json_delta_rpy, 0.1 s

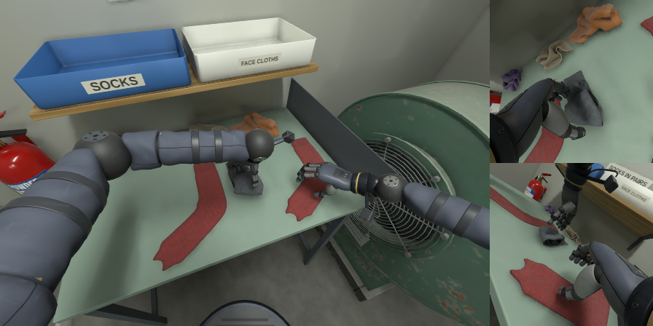R 503 -210 858, 26 39 -88, 50 73 47, 62, tips 15 8 124, 21 85 125, 4 85 125, -12 86 122, -28 88 109. L 535 -10 879, -12 -7 -99, -88 -46 14, 76, tips 15 -1 124, 21 -92 126, 4 -93 125, -13 -93 121, -28 -94 108. Base. Head 0 49. Camera 128 0 1400, 66 0 -75, 0 -100 0

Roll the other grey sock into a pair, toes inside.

{"right": {"grip": 0.64}, "left": {"position": {"x": -2.3, "y": -0.6, "z": 2.1}, "rotation": {"roll": 1.5, "pitch": -2.3, "yaw": -0.4}}}
